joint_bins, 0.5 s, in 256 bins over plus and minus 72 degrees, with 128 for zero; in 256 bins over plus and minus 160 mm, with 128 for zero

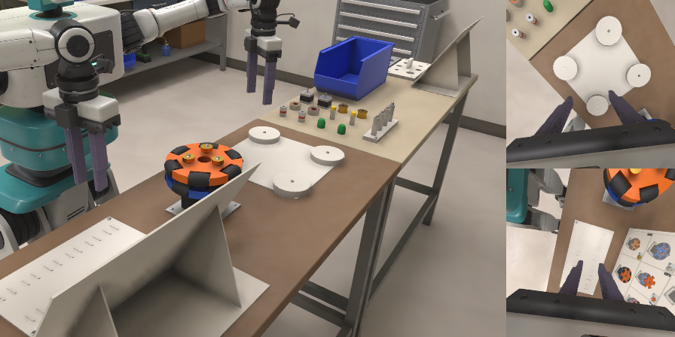R joints 121 53 -102 117 -68 93 149, 380 -219 1048, 1 1 -100, 100 7 1, 37. L joints 124 70 -107 105 -75 101 -89, 409 373 1052, 0 0 -100, 83 -56 0, 87. Torso joints 358. Base. Camera 1008 -764 1520, -41 78 -48, 87 49 6

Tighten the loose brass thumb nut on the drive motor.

131 141 127 130 127 134 119 75 128 128 128 128 128 128 128 173 128 128 128 128
